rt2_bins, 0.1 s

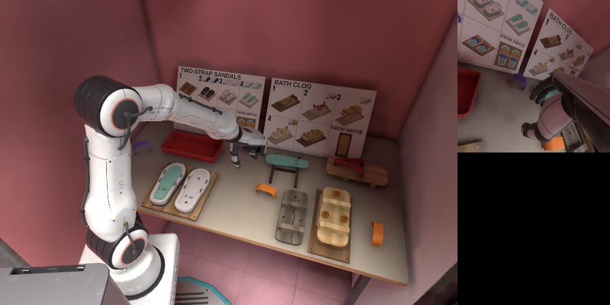R 495 -359 80, -1 0 -100, 62 -78 -1, 65, tips 22 23 177, 33 110 178, 9 109 178, -14 57 93, -31 56 85. Base. Camera -343 -293 902, 73 0 -68, -3 -100 -4

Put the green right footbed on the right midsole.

0 129 121 128 128 128 134 134 128 128 128 128 128 128 128 128 128 128 128 128 128 128 128 128 128 128
